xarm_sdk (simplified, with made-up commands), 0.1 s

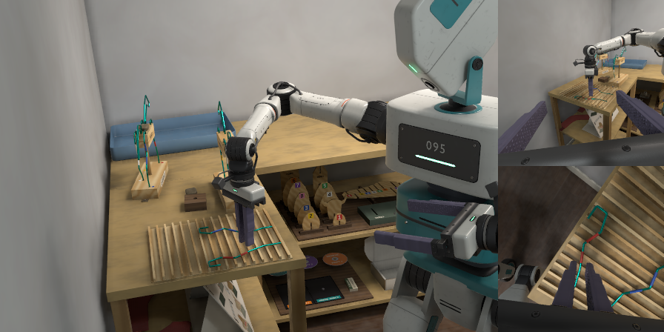R 370 -419 877, 1 0 -100, -2 -100 0, 17. L 347 54 1090, 16 -98 -15, -98 -17 7, 128. Base. Camera 1203 683 1639, -57 -73 -37, -77 64 -7
right.set_servo_cartesian([369.6, -418.8, 877.1, 179.9, -0.6, -1.1])
right.set_gripper_position(110)
left.set_servo_cartesian([346.8, 54.3, 1089.6, 154.0, -80.3, -54.4])
left.set_gripper_position(850)
base.move(0.0, 0.0, 0.0)

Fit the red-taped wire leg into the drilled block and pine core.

right.set_servo_cartesian([371.5, -418.5, 876.2, 180.0, -0.1, -1.1])
left.set_servo_cartesian([349.2, 54.2, 1088.6, 153.1, -80.2, -53.6])
base.move(2.7, 0.0, 0.0)
